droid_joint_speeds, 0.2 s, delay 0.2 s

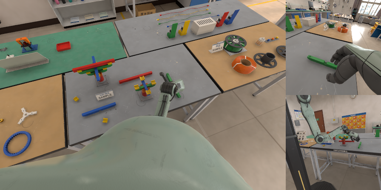R joints 8 5 106 -16 -69 63, 644 -108 105, 39 22 -89, 47 -88 -1, 46, tips 19 22 149, 30 87 150, 8 87 150, -13 48 79. Torso joints 726. Base. Head 10 60. Camera 96 11 870, 49 9 -87, 17 -98 0

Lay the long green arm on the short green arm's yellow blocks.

[0.15, 0.13, -0.34, 0.11, 0.28, -0.06, 0.70, 0.000, 0.009, -0.002, 0.000, 0.000, 0.000, 0.000, 0.000, 0.000, 0.000, 0.000, 0.000, 0.000, 0.000, 0.000, 0.00, 0.00, 0.00]
